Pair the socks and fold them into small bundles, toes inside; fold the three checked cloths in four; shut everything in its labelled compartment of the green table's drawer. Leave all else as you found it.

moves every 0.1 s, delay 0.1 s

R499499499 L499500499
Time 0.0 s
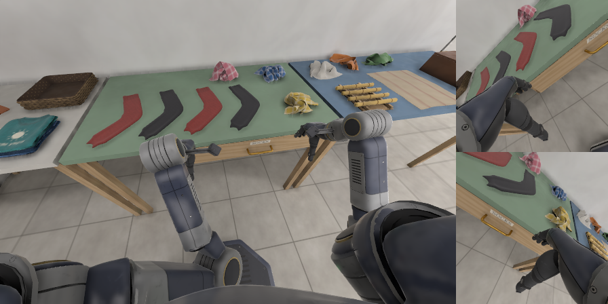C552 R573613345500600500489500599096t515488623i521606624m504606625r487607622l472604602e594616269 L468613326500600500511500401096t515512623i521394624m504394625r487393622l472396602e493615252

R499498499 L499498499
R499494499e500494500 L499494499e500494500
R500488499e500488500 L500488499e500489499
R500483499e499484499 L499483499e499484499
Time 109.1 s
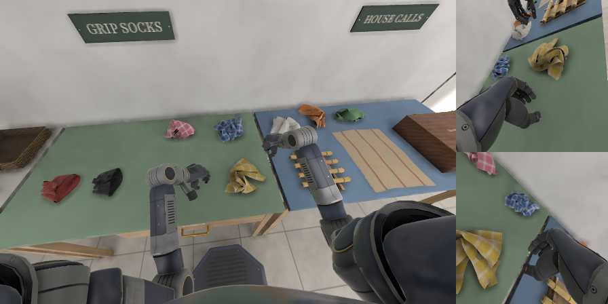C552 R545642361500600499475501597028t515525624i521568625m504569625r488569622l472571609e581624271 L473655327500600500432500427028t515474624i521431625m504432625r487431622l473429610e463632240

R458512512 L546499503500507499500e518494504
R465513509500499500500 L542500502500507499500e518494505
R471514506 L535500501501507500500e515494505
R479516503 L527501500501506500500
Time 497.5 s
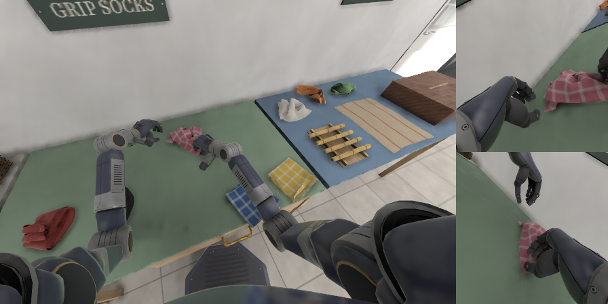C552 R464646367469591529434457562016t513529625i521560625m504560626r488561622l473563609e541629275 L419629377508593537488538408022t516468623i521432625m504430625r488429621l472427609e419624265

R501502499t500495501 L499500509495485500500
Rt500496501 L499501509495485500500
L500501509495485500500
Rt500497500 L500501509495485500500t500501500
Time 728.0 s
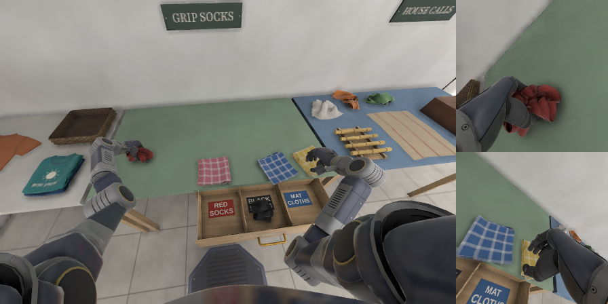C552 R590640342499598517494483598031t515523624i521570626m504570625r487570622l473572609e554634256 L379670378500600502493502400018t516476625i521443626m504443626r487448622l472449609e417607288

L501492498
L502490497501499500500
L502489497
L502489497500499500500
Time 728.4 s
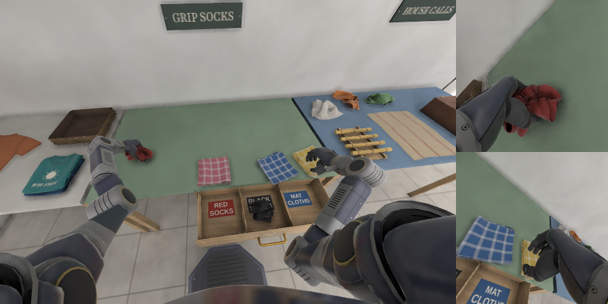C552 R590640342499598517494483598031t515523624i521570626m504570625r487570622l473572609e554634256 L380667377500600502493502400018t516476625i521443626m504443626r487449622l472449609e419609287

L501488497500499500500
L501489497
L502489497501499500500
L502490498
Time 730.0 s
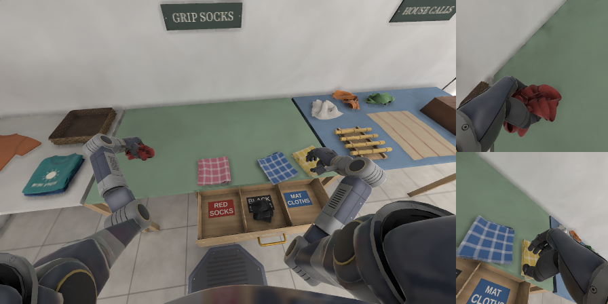C552 R590640342499598517494483598031t515523624i521570626m504570625r487570622l473572609e554634256 L390655370500600505497505400018t515476625i521443626m504443626r487449622l472449609e427619279

L523493485
L523494484500499500500
L524495484
L525496484500499500500
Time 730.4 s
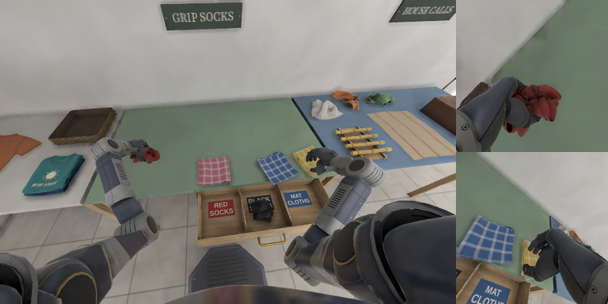C552 R590640342499598517494483598031t515523624i521570626m504570625r487570622l473572609e554634256 L400652363500600505499505400018t515476625i521443626m504443626r487449622l472449609e433625272

L525498483
L527499482
L528499481
L530500480500499499500
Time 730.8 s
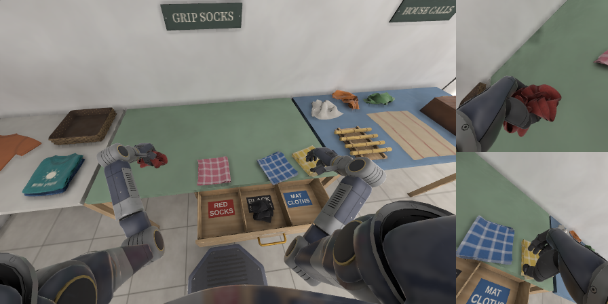C552 R590640342499598517494483598031t515523624i521570626m504570625r487570622l473572609e554634257 L411651356500600505499505400018t515476625i521443626m504443626r487449622l472449609e438629264

L532500478
L533500477
L534500477
L535501476500500500500
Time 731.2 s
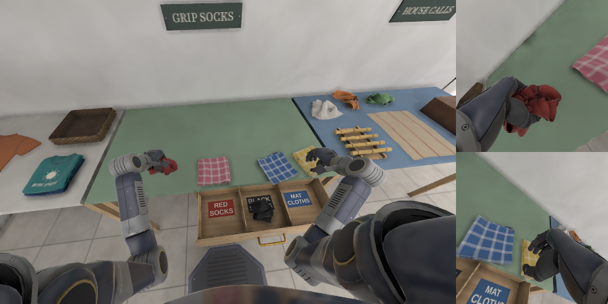C552 R590640342499598517494483598031t515523624i521570626m504570625r487570622l473572609e554634257 L426651346500600505500505400018t515476625i521443626m504443626r487449622l472449609e443633252

L536501476
L537501476
L537500476500499500500
L536501476
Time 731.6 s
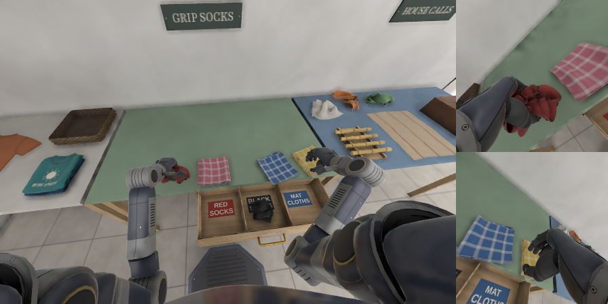C552 R590640342499598517494483598031t515523624i521570626m504570625r487570622l473572609e554634257 L442652336500600506501506400018t515476625i521443626m504443626r487449622l472449609e445634238

L535501476
L535501477
L534501478
L532502479499499499500
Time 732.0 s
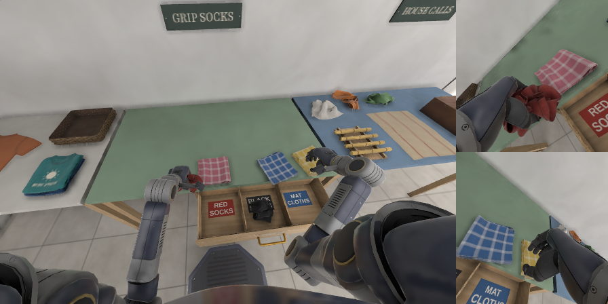C552 R590640342499598517494483598031t515523624i521570626m504570625r487570622l473572609e554634257 L457652326500600506501506400018t515476625i521443626m504443626r487449622l472449609e444633227

L530502480
L529502482
L527502484500500500500
L524503486
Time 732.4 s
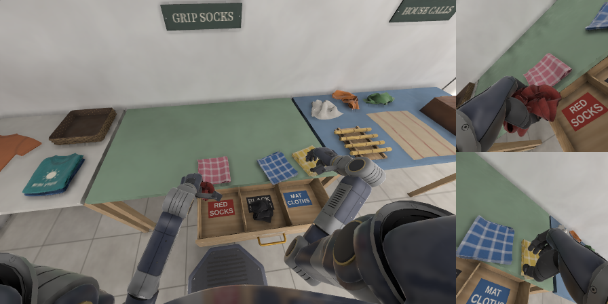C552 R590640342499598517494483598031t515523624i521570626m504570625r487570622l473572609e554634257 L471653318500600505502505400018t515476625i521443626m504443626r487449622l472449609e441632223

L522505488500499500500
L520509489
L519513490499499500500
L518518490
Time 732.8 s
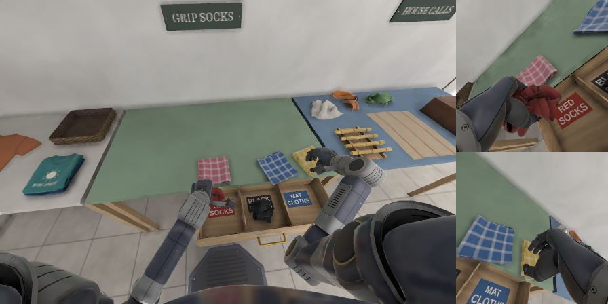C552 R590640342499598517494483598031t515523624i521570626m504570625r487570622l473572609e554634257 L480657313500600505503505400018t515476625i521443626m504443626r487449622l472449609e439632222

L517521491499499499500
L515523492
L514523494500499500500
L511519495500499500500
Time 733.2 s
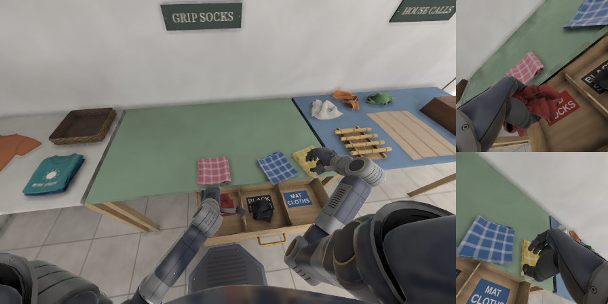C552 R590640342499598517494483598031t515523624i521570626m504570625r487570622l473572609e554634257 L487666309500600503505503400018t515476625i521443626m504443626r487449622l472449609e438632222

L507513497
L503507498
hold
hold
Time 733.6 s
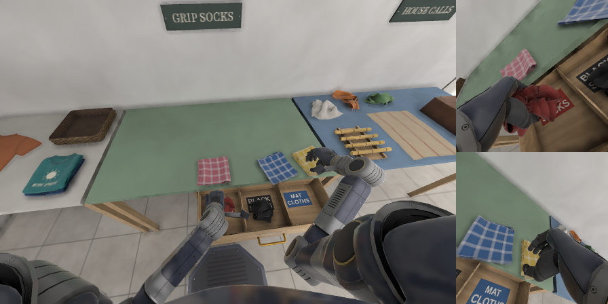C552 R590640342499598517494483598031t515523624i521570626m504570625r487570622l473572609e554634257 L490671308500600504506504400018t515476625i521443626m504443626r487449622l472449609e438632223

hold
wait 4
L499507499
L499515499
L499522500
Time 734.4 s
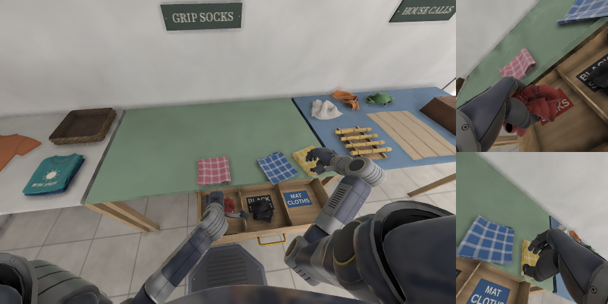C552 R590640342499598517494483598031t515523624i521570626m504570625r487570622l473572609e554634257 L490674308500600503506503400018t515476625i521443626m504443626r487449622l472449609e438632223

L500527500500499500500
L500529500
L501528500
L500525500
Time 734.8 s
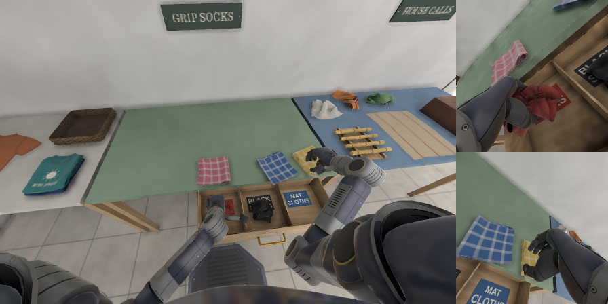C552 R590640342499598517494483598031t515523624i521570626m504570625r487570622l473572609e554634257 L490686309500600503506503400018t515476625i521443626m504443626r487449622l472449609e438632223

L500522499
L500520499
L500518499
L499515500
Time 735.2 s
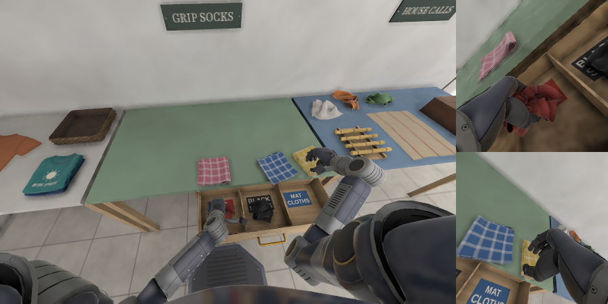C552 R590640342499598517494483598031t515523624i521570626m504570625r487570622l473572609e554634257 L491696309500600503506503400018t515476625i521443626m504443626r487449622l472449609e438632224

L499513499
L500512499
L500511499
L500509499
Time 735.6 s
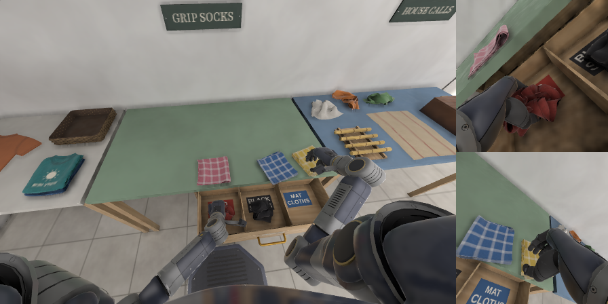C552 R590640342499598517494483598031t515523624i521570626m504570625r487570622l473572609e554634257 L490702309500600503507503400018t515476625i521443626m504443626r487449622l472449609e439633225

L500508499
L500505500
L499502499
L499501499
